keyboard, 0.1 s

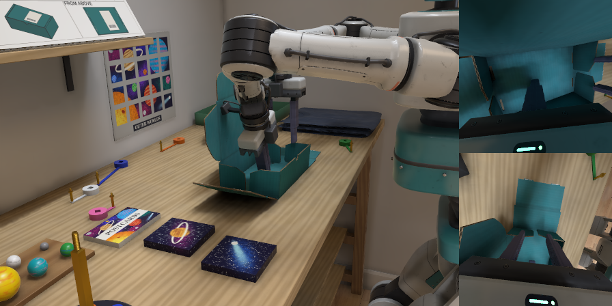R 136 335 1167, 3 100 -2, 89 -4 -46, 58. L 79 401 1037, 16 93 32, 42 -36 83, 0. Base. Camera 1216, -1 31 95, 100 4 0

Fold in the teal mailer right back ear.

R> x8
